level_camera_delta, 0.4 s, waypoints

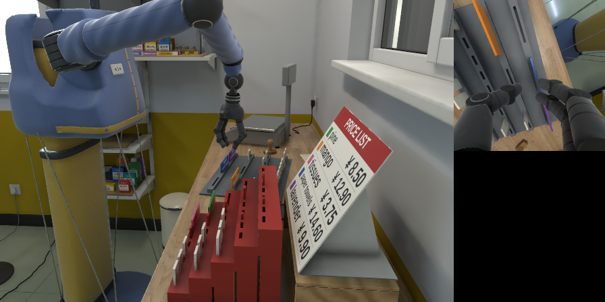R 10 446 1515, -6 100 5, -82 -8 56, 25, tips 0 -25 177, 15 23 178, -15 23 178. Base. Camera 586, 0 30 95, 100 1 0

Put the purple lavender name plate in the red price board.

R513540656500457499501t500500500i500500500m500500500 B500500500
